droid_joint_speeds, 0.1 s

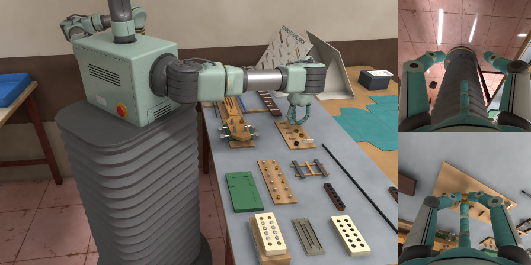R joints 86 43 -101 73 -115 89 -41, 581 -339 44, 1 0 -100, -72 -69 0, 14, tips 0 -15 146, 13 7 146, -13 7 146. L joints 87 74 -76 122 -127 123 -4, 380 372 188, 0 -1 -100, 98 -18 0, 80, tips 0 48 147, 42 -24 146, -41 -24 146. Torso joints 373. Base. Camera -516 -736 709, 64 54 -55, 64 -77 -2

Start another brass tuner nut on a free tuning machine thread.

[0.26, 0.23, -0.17, 0.95, -0.07, 0.01, -0.92, 1.00, 0.000, 0.000, 0.000, 0.000, 0.000, 0.000, 0.000, 0.000, 0.000, 0.00, 0.00, 0.00, -0.01, 0.00, 0.00, 0.00, 0.44, 0.000, 0.000, 0.000, 0.000, 0.000, 0.000, 0.000, 0.000, 0.000, 0.000, 0.000, 0.000, 0.00]
